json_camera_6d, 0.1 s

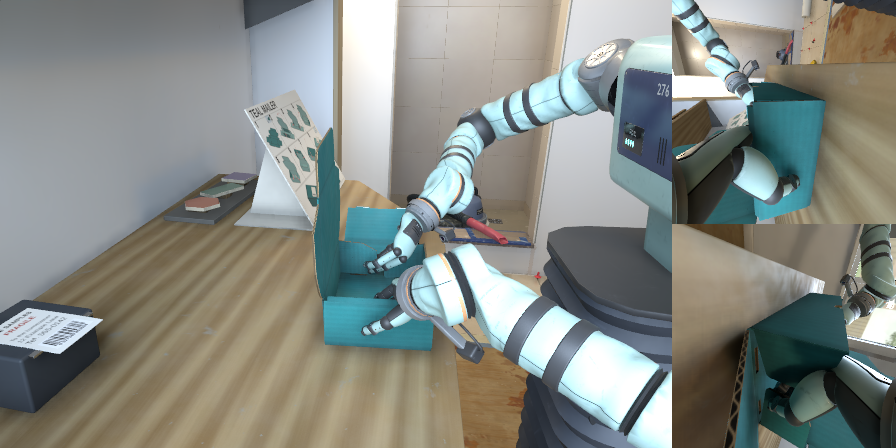R 63 77 912, -77 53 36, -16 38 -91, 0, tips 13 30 103, 17 39 104, 4 40 103. L 46 142 714, -65 62 44, -19 43 -88, 9, tips 12 -29 102, 17 -51 104, 5 -50 105. Base. Camera 416, 0 -94 -35
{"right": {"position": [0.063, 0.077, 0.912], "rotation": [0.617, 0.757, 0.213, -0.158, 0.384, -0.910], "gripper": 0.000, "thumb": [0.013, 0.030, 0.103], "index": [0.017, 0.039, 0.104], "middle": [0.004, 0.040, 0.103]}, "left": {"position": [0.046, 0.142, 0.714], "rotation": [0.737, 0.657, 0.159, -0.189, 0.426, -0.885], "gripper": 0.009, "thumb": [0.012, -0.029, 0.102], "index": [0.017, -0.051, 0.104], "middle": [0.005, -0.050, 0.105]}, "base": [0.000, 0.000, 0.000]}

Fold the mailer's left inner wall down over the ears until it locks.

{"right": {"position": [0.063, 0.080, 0.914], "rotation": [0.604, 0.766, 0.218, -0.158, 0.383, -0.910], "gripper": 0.000, "thumb": [0.016, 0.054, 0.091], "index": [0.015, 0.020, 0.093], "middle": [0.004, 0.035, 0.101]}, "left": {"position": [0.047, 0.141, 0.714], "rotation": [0.738, 0.657, 0.156, -0.256, 0.486, -0.836], "gripper": 0.000, "thumb": [0.017, -0.051, 0.094], "index": [0.017, -0.038, 0.099], "middle": [0.005, -0.036, 0.098]}, "base": [0.000, 0.000, 0.000]}
